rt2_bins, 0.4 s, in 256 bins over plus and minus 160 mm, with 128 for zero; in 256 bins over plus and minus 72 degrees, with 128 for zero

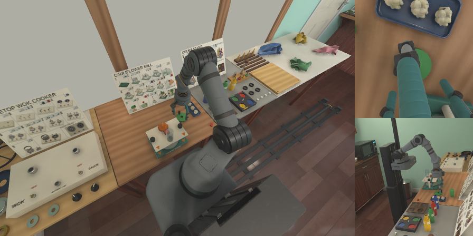R 483 -198 53, 0 0 -100, -51 -86 1, 98. Base. Head -31 55. Camera 1 132 838, 49 -29 -82, -52 -86 0

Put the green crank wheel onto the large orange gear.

0 128 129 99 129 128 128 59 128 128 128 128 128
